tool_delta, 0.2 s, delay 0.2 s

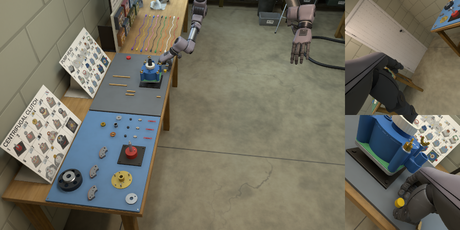R -52 1192 1654, -1 100 0, -100 -1 -6, 30, tips 15 24 124, 22 69 125, 5 69 125, -11 40 66, -27 37 60. L 611 806 1217, 11 94 -31, 52 21 83, 96, tips 15 12 123, 26 -105 124, 5 -106 125, -16 -106 122, -40 -102 103. Base. Camera 1213, 0 70 71, 100 0 0

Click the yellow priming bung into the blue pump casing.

R500500500500500500488t500506500i500493500m500494500r500500500l500500500 L500500500
